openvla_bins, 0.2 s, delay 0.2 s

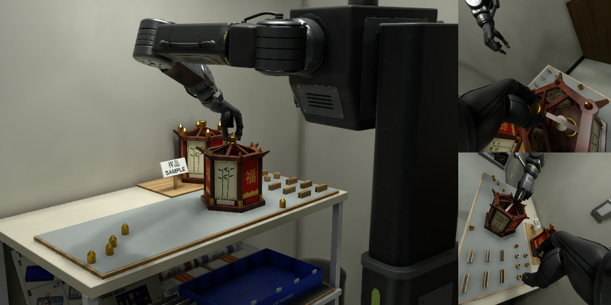R 245 -157 1723, 1 98 21, -100 2 -8, 22, tips 12 16 104, 12 63 106, 5 36 62, -8 34 55, -18 33 50. L 6 -45 1550, 4 97 23, -78 17 -60, 23, tips 12 -26 106, 18 -62 108, 3 -61 108, -8 -34 55, -18 -33 50. Base. Camera 507, 0 -98 -22

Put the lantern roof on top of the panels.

128 128 128 128 128 128 67 128 128 128 128 128 128 128 128 128 128 128 128 128 128 128 108 125 109 128 128 128 125 128 136 127 129 126 126 129 123 126 128 128 128 128 128 128 128 128 128
